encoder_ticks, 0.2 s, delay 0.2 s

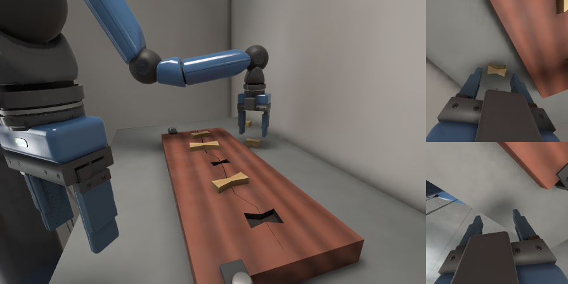R joints -14 3 110 0 -113 -74, 430 -129 63, 0 0 -100, 100 -4 0, 69. L joints 26 19 80 0 -99 -121, 504 424 17, 0 0 -100, -100 9 0, 66. Torso joints 755. Base. Camera 651 -248 228, -38 86 -34, 92 39 -3
1890,2077,3299,2048,768,1210,69,2346,2263,2957,2048,924,667,66,755,0,0,2048

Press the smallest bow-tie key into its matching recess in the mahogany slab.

1894,2076,3301,2045,766,1204,69,2345,2263,2959,2048,921,668,66,755,0,0,2048
